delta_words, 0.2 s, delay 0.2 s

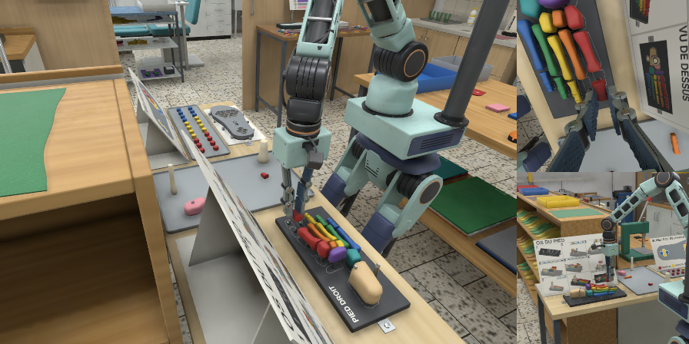R 90 448 550, 0 100 1, -91 1 -42, 16. Base. Camera 1389, 1 55 83, 100 -3 0

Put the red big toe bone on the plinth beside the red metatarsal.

R right 3 down 4 near 4 ccw 1 close 16 B500500500
